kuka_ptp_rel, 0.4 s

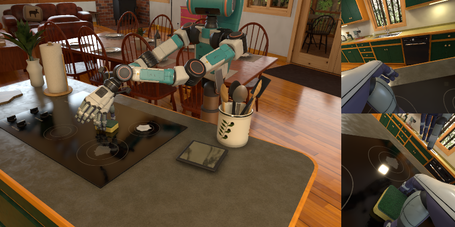R joints 67 -1 -54 41 51 -54 -4, 706 62 22, 0 3 -100, 81 58 2, 65, tips 15 7 122, 21 88 123, 4 86 123, -12 88 120, -28 88 105. L joints 75 14 -44 40 30 -52 60, 831 175 158, 34 -35 -87, -84 -54 -10, 86, tips 15 3 122, 21 -98 121, 4 -98 123, -12 -99 119, -28 -97 101. Torso joints 447. Camera 1113 1200 650, -50 -75 -44, -83 56 1

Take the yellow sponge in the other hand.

R: PTP_REL {A1 -0.13, A2 0.12, A3 -0.06, A4 0.41, A5 -0.15, A6 -0.10, A7 0.28}
R: GRIP(42.9)
R: SET_thumb({thumb_x 0.3, thumb_y -0.6, thumb_z 0.2})
R: SET_index({index_x 0.0, index_y -1.2, index_z 0.4})
R: SET_middle({middle_x 0.0, middle_y -0.6, middle_z 0.0})
R: SET_ring({ring_x 0.0, ring_y -2.8, ring_z 0.0})
R: SET_little({little_x -0.1, little_y -0.1, little_z -0.3})
L: PTP_REL {A1 -0.04, A2 0.06, A3 0.02, A4 0.16, A5 -0.03, A6 -0.07, A7 0.05}
L: GRIP(85.8)
